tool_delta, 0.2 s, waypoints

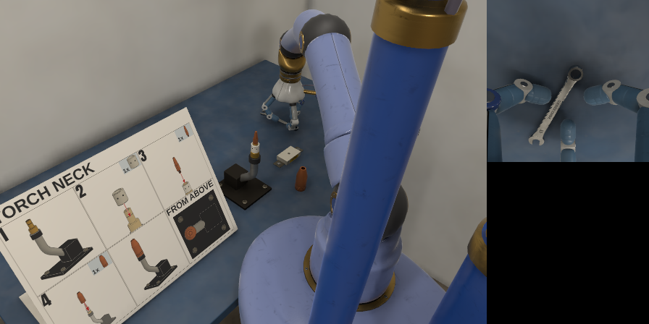R 142 756 1073, 0 100 0, -70 0 -71, 40, tips 0 -28 133, 24 14 133, -24 14 132. Base. Camera 1619, 1 65 76, 100 -2 0

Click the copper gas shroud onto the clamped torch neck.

R524521478500500500500t500500500i500500500m500500500
